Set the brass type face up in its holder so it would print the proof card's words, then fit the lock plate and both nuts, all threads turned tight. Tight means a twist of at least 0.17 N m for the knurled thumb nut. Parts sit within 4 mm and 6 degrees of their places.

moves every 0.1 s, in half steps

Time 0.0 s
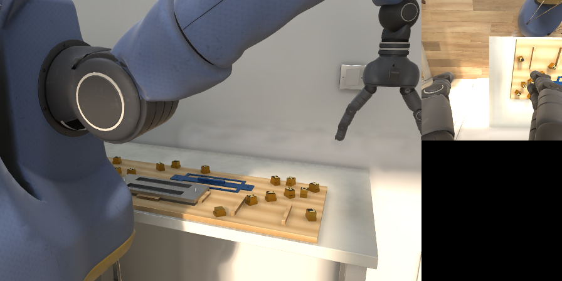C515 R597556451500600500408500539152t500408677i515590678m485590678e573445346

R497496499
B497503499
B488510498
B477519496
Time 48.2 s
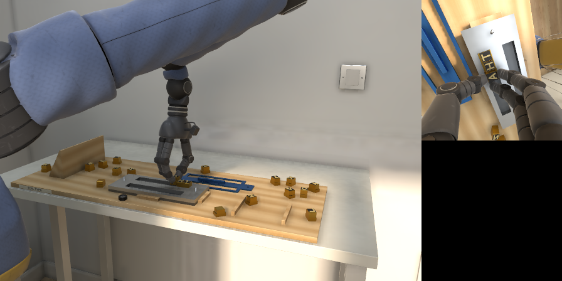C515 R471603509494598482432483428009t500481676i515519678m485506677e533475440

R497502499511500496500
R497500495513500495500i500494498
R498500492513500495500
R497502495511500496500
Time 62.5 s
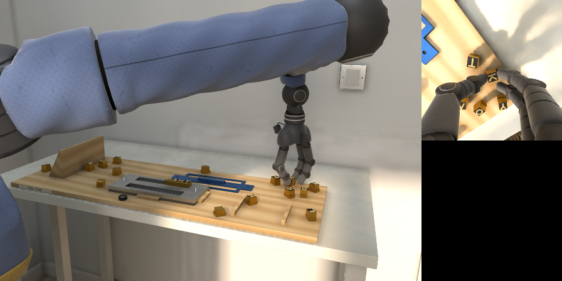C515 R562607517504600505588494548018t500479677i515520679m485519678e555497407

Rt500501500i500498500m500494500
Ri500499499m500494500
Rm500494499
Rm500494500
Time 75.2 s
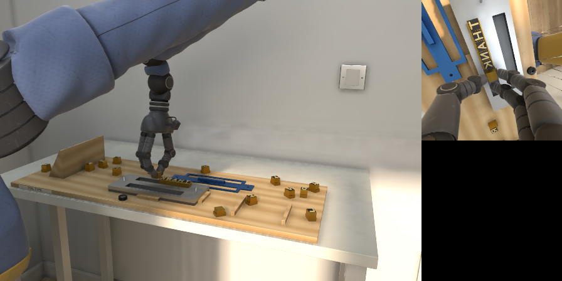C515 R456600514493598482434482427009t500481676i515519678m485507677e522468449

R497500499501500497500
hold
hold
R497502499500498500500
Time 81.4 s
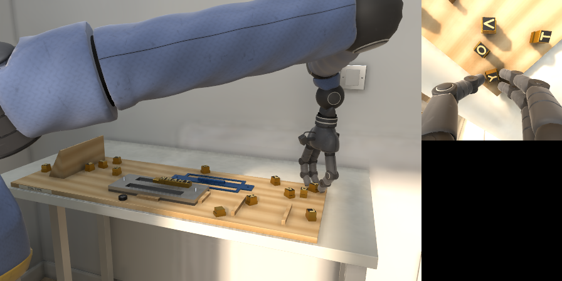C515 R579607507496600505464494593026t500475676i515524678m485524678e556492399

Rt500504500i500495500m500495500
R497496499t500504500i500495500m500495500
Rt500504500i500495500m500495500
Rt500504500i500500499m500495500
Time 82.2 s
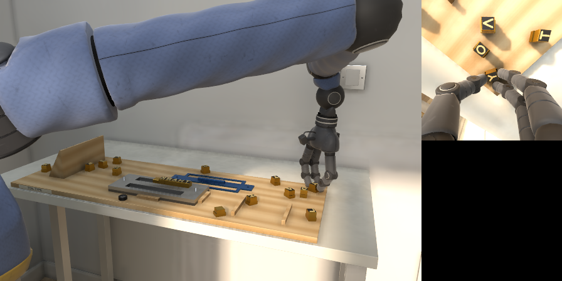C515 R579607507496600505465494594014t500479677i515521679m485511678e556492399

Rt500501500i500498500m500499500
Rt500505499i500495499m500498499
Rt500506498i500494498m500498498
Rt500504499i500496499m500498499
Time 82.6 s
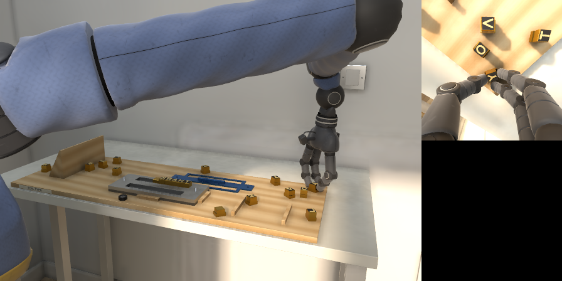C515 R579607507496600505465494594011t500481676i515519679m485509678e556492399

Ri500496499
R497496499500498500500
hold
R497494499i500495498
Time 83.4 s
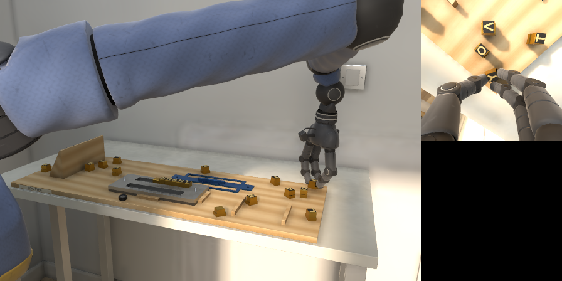C515 R578605507495600505464494593009t500481677i515519678m485507677e556490399

R445454504500476500500i500494498m500499499
R421474504501464502500t500504498
R397486506501454502500m500499500e493486508
R379494507499446503500e490482515
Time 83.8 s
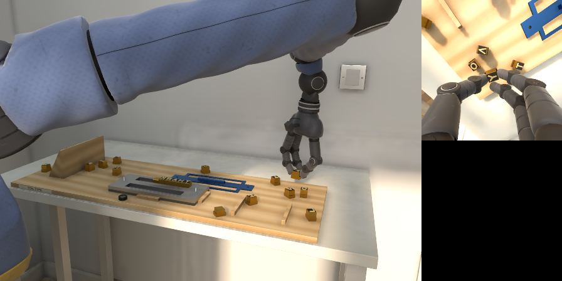C515 R562597509494600505441493581009t500482676i515519678m485506676e554485398

R369496508500440504500e489484525
R365496510501438506500e489488529
R364496509500438504500e486486536
R364496509499438505500e482486545
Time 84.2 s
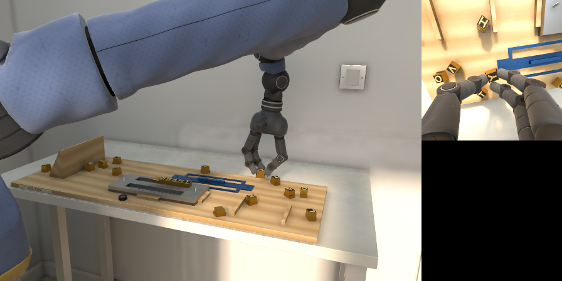C515 R538597510491600502415491552008t500482676i515519678m485506677e552480403

R363496510499438505500e478486554
R363498510499438505500e475486561
R364498509499438505500e469482566
R365496510499438505500e462480575
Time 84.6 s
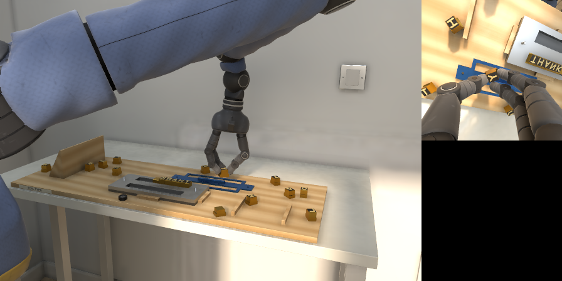C515 R506597512489599496401489503008t500482676i515519678m485506677e546476416

R364496511497438506500e456480580
R363496510496438505500e449480584
R364498509498440504500e442482588
R367496509498442504500e437480587
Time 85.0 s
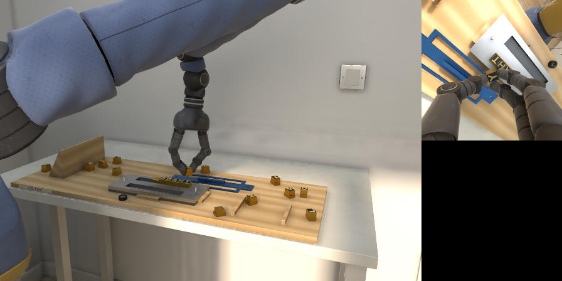C515 R477597514490599488410486459008t500482676i515519678m485506677e534470434

R380496509498446504500e437484582
R396498507497454502500e441488571
R420504505497464502500e454496556
R444510502499476503500e468504541
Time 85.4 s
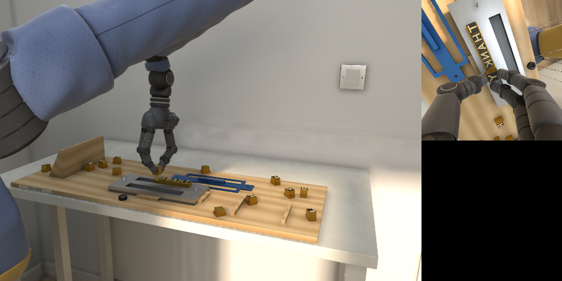C515 R455598515494598483429484431008t500482676i515519678m485506677e521466449

R469512502499486503500
R487512501
hold
R497500499
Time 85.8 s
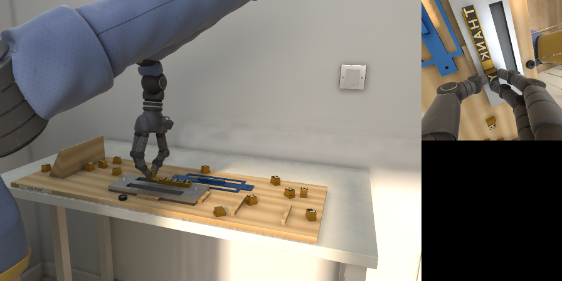C515 R451600516494598482434482427008t500482676i515519678m485506677e519467453

hold
hold
R498502501500504500500
R500508500497506499500
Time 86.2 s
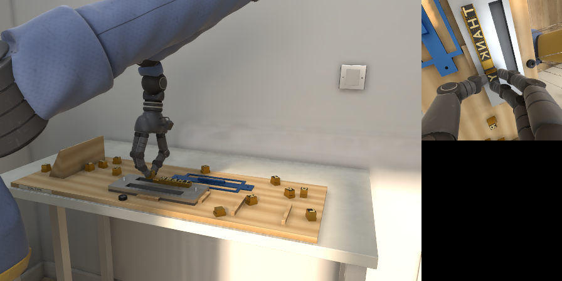C515 R451601516493598482433482428008t500482676i515519678m485506677e519468453

R500508500
R498506501
R498502501
R498500501
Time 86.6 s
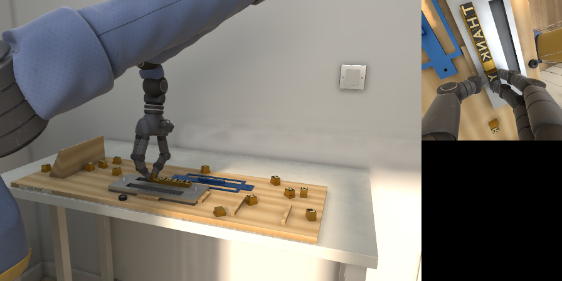C515 R452603516493598481432482429008t500482676i515519678m485506677e519469454

R497500499505500497500
R496500498511500496500
R498500497513500495500
R499502494513500495500
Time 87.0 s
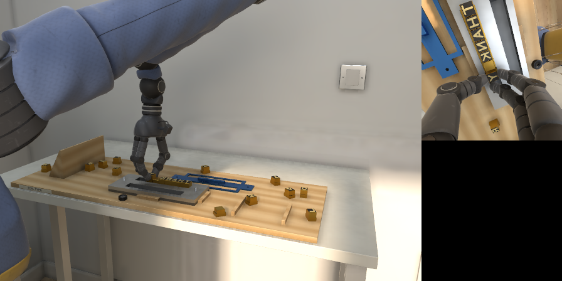C515 R452604516496599488431489428008t500482676i515519678m485506677e520469452

R497502495511500496500
R497502495508500498500
hold
hold
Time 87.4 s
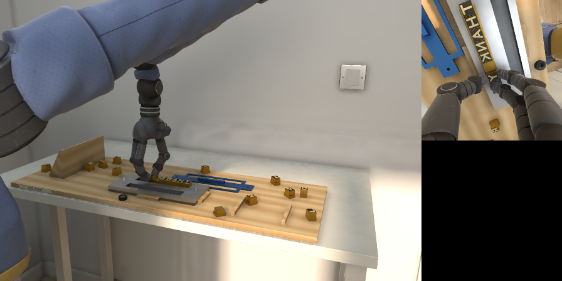C515 R452604515497600493431493428008t500482676i515520678m485506677e522469451

Rt500502500i500495499
Rt500501500i500498500
Rt500499500i500501500m500501500
R499500498t500497500i500502500m500503500
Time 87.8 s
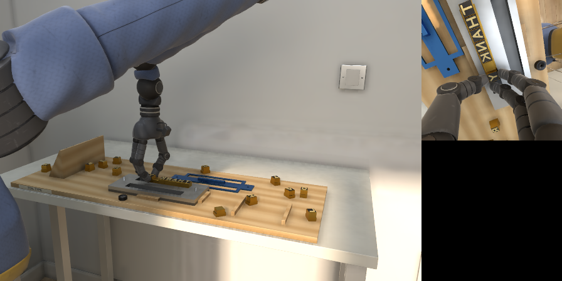C515 R452604515497600493431493428009t500482676i515521679m485506677e522469450

R499492498t500496500i500503499m500504500
R502482496500504500500t500494500i500504499m500505500
R516472496500514500500t500491501i500506500m500516501
R533472493500526500500t500494501i500503500m500516501e522494466
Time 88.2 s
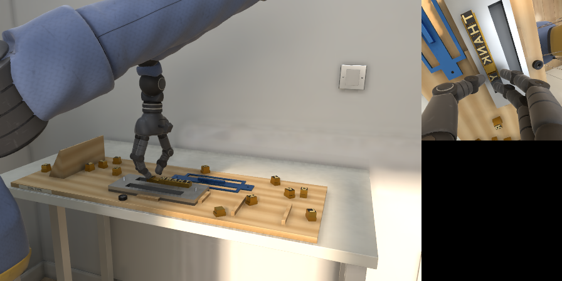C515 R454600515497600493426493433025t500474676i515526678m485517677e524468448

R554482490500542500500e538504453
R574492485500556500500e551518441
R595498480500570500500e565528424
R605498479500580500500e565532416
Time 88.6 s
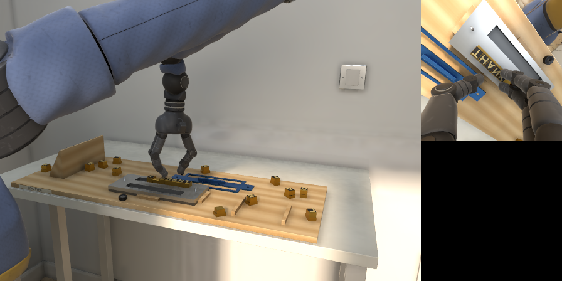C515 R472599512494600495404493471031t500473677i515526678m485526678e534470435

R610496478500586500500e561534414
R611496480499586498500e557532414
R613498479501586497500e550534418
R612498477501586497500e544534420
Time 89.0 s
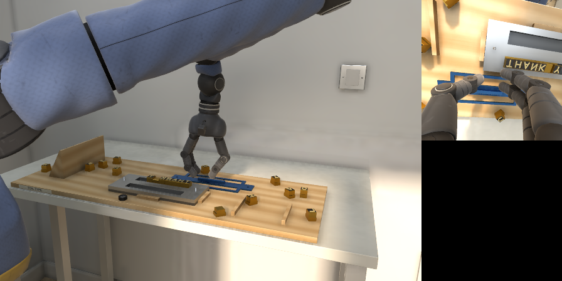C515 R494599508492600499404493527031t500473677i515526678m485526678e546477416

R612498477499586498500e539532423
R610498478499584498500e534532430
R610498478499584498500e529530435
R610498478501586497500e524528438
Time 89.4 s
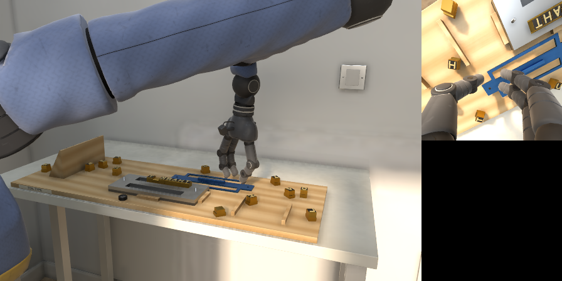C515 R521599503493600504445493584031t500473677i515526678m485526678e553483400

R613496479501586497500e520526442
R613496479499586498500e518528451
R611496480499586498500e515528462
R608496479499584498500e512524468
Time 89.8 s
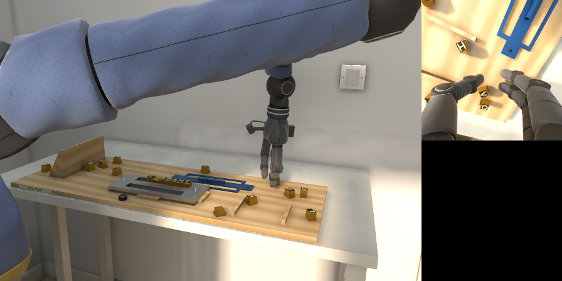C515 R546599499497600506507494600031t500473677i515526678m485526678e557488389

R602496481501580497500e508518474
R591496482500572496500
R573496486498558497500
R553496492499542498500
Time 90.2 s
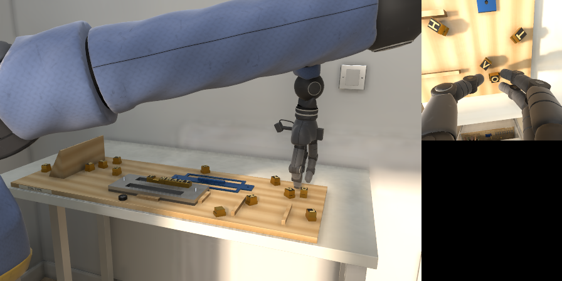C515 R565599496500600506553495585031t500473677i515526678m485526678e559491384

R530500496501526497500
R514504496501512497500
hold
R499498498
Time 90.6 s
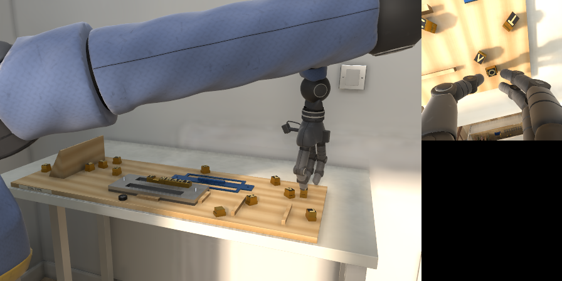C515 R568600495502600506560494580031t500473677i515526678m485526678e559493383

R497496499500500500500
hold
hold
R496508500i500499500
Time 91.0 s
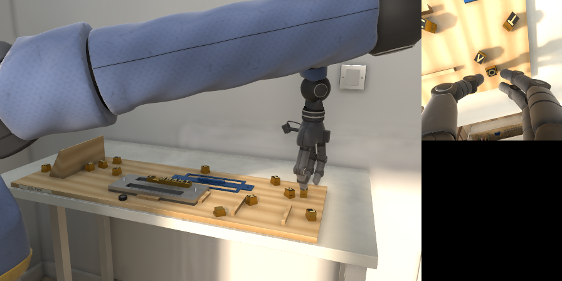C515 R568600495501600506560494580031t500473677i515526678m485526678e559493383

R496518500t500503499i500497499m500498500
R497524499t500501500i500498500m500499501e501510506
R497522499t500503499i500497499m500499500e501510506
R496516498t500500501i500499500e502510503
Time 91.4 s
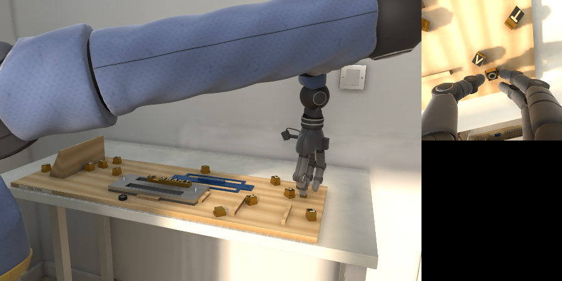C515 R568605496501600506560495580028t500474676i515524678m485525678e559494384

R496510498i500501500
R497502499502502499500t500499500i500501500
hold
R497496499
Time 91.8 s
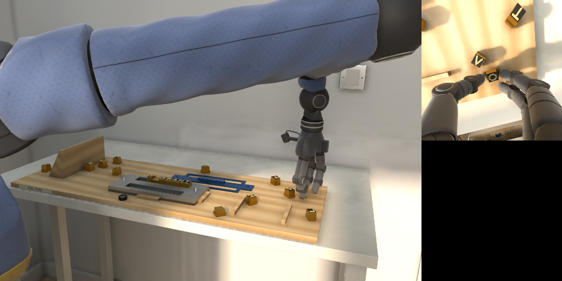C515 R568607495502600506561494579028t500474676i515524678m485524678e560495384

hold
Rt500504500i500496500m500497500
Rm500496500
Rt500504500i500496500m500496500
Rt500504500i500496500m500496500
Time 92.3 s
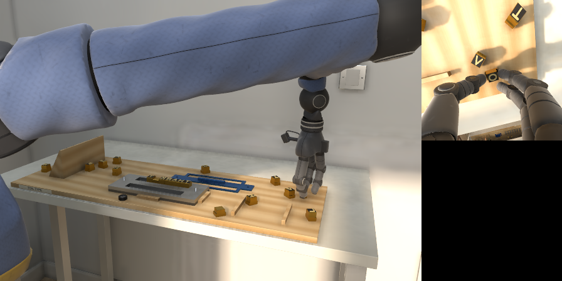C515 R568607495502600506561494579021t500478676i515521678m485521678e560495384

Rt500504500i500496500m500496500
Rt500504500i500495500m500496500
Rt500499500i500501500m500496500
Rm500496500
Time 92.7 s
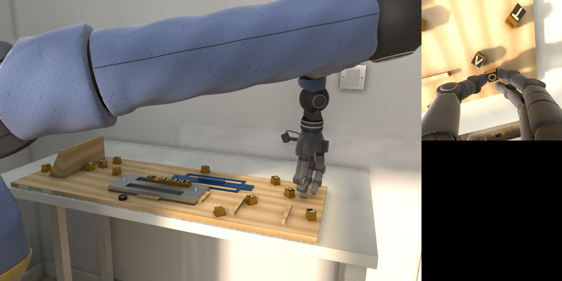C515 R568607495502600506561494579015t500480677i515519679m485516678e560495384

Rm500496500
Rm500496500
Rm500496500
Rm500496500
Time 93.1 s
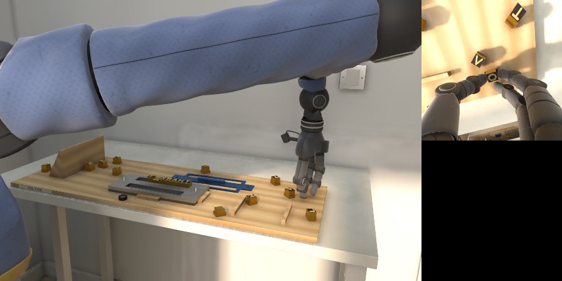C515 R568607495502600506561494579015t500479676i515521678m485512678e560495384

Rm500495500
Rt500501500i500499500m500500499
Rt500504499i500496499m500499499
Rt500505500i500495500m500498500
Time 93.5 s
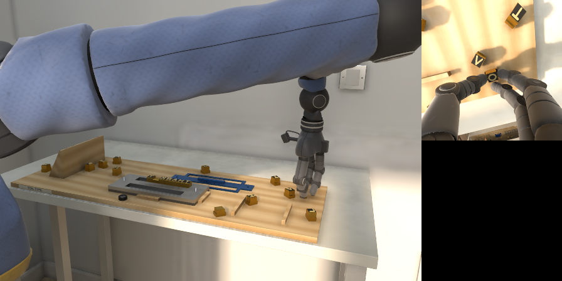C515 R568607495502600506561494579012t500480676i515520678m485509677e560495384

Rt500499500i500499500m500502501
Rt500502499i500498499m500500499
R497494499t500504498i500496498m500499499
R497486499
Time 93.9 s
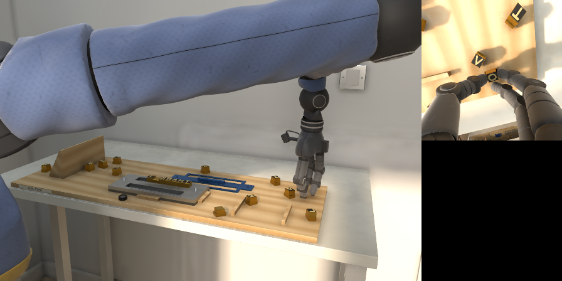C515 R568607495502600506561494579011t500481676i515519678m485508677e560495384

R493474500500498500500m500498500
R482458501500488500500
R465450504500478500500
R442458508502462499500e494478506
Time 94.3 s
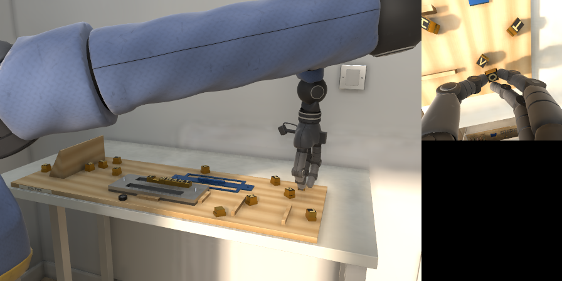C515 R566601496501600507556494583009t500481676i515519678m485507677e559493383

R421474515502444499500e494482513
R400488518502428499500e493486520
R385494520503418501500e493488525
R377496522502412503500e492488534
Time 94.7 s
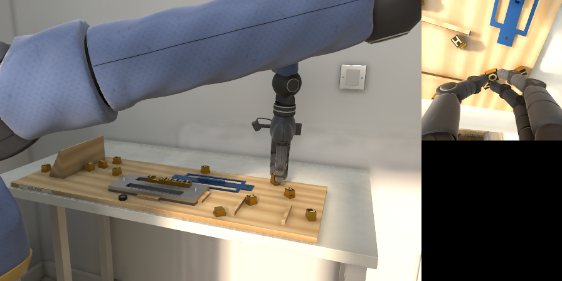C515 R545597500498600509507492599009t500481676i515519678m485507677e557488386

R374496522502410503500e490486543
R374498522502410503500e487484549
R375496523503410505500e481480559
R375498523501410506500e477480569
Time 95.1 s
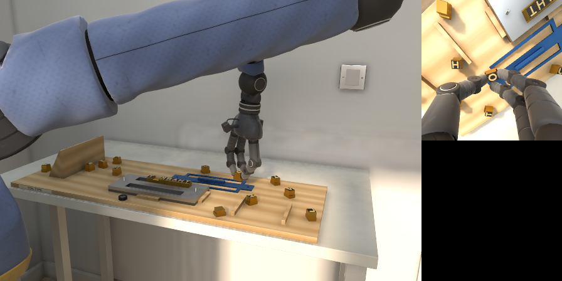C515 R519597504491599506444490582009t500481676i515519678m485507677e554483397

R373496524500410504500e473480578
R373498524500410504500e468482585
R373496524499410505500e460476592
R373496524499410505500e450472598
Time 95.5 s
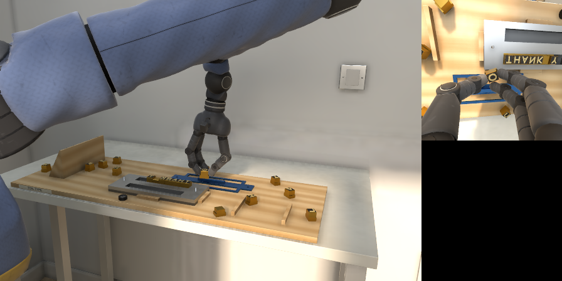C515 R492597509487599498405488530009t500481676i515519678m485507677e546477415

R373496524499410505500e441470603
R371496524499410505500e432472606
R373496524498412504500e422470609
R383496521497418502500e420474601
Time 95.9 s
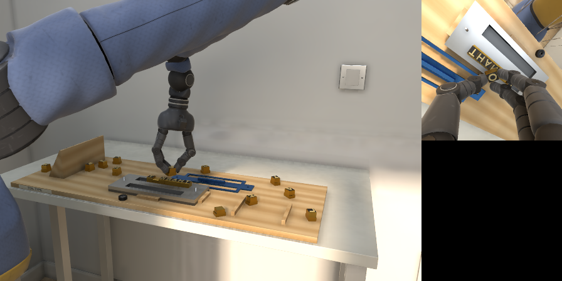C515 R465597514488599488408485465009t500481676i515519678m485507677e531470439

R398496519497428502500e422476589
R422504513499446503500e437486566
R445508509499462503500
R470512504499478503500
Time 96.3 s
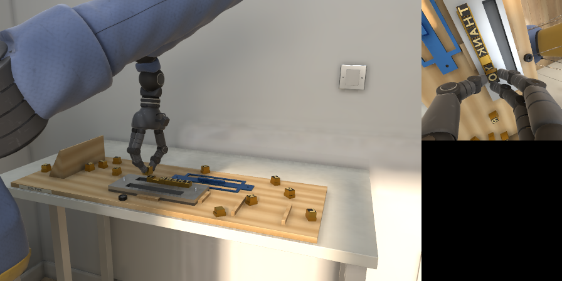C515 R448598517494598483431483430009t500481676i515519678m485507677e517465454

R486512504500490500500
R496508500
hold
hold
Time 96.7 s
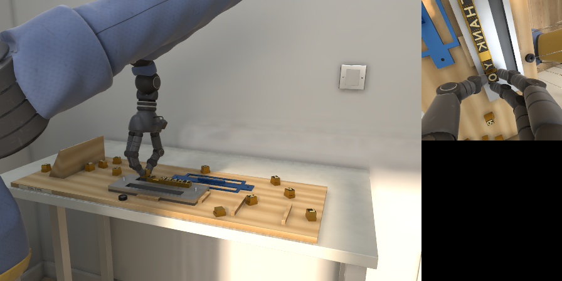C515 R446601517494598482434483427009t500481676i515519678m485507677e515466456

hold
R496502500498502501500
R497506502497502499500
R498508501
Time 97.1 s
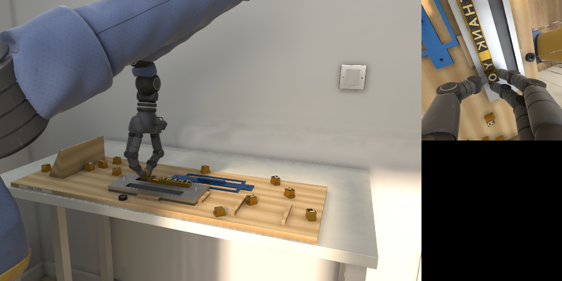C515 R446602518494598481433482428009t500481676i515519678m485507677e515467457

R497506499
R497504499
R498502501
R498500501505500497500
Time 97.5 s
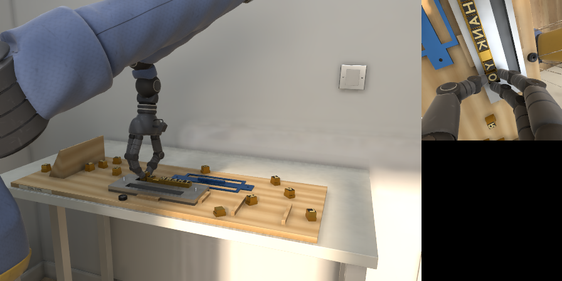C515 R446603518494598481433482428009t500481676i515519678m485507677e515468458

R497500499511500496500
R497500495513500495500i500495498
R498500492513500495500
R499502494511500496500
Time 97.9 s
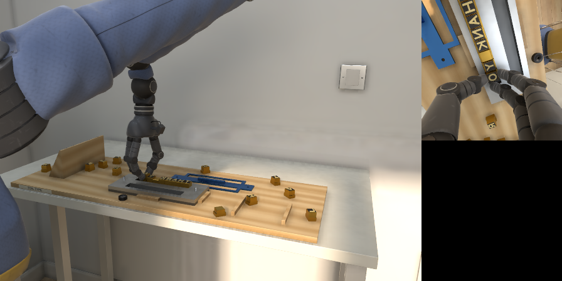C515 R446604517498600491433492426009t500482676i515520678m485507677e517468456

R500502496508500498500
hold
Rt500502500
hold
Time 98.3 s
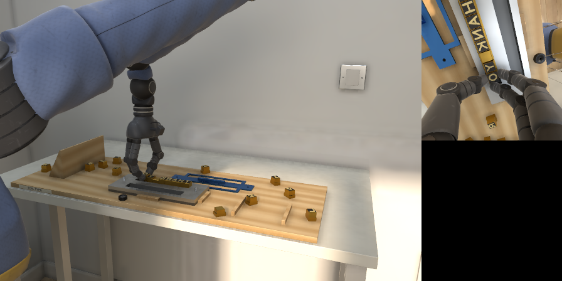C515 R447604517498600493433494426008t500482676i515520678m485507677e518468454

hold
R496500498500502500500t500501500i500497499
Rt500500499i500499500
Rt500498500i500501500m500502500
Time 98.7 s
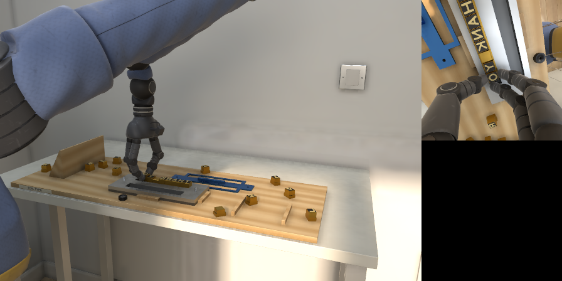C515 R447604517498600494432494427009t500482676i515520678m485507677e518468454

R499498498t500497500i500503500m500503500
R499490498497498499500t500495500i500504499m500505500
R500480500500496500500t500490501i500508500m500513501
R506472506500486500500t500493501i500505500m500516501
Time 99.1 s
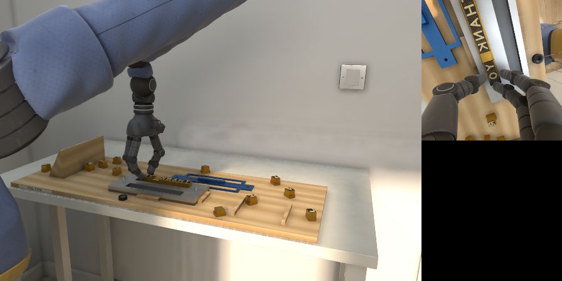C515 R447602517498600493434494425024t500474676i515527678m485516677e518467454

R517472509500472500500i500501500m500513501e492478493
R527482515500456500500i500499500e488476495
R535492521500440500500m500504500e489480497
R545496527500428500500m500502500e490482499
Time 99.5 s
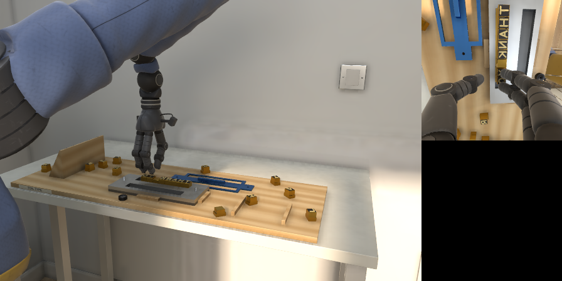C515 R454599521500600493466493406031t500472676i515527678m485526678e516461452

R551496528500418500500e488482500
R555496528500414500500e487480498
R555496531502412499500e487480498
R555496531502412499500e487480498
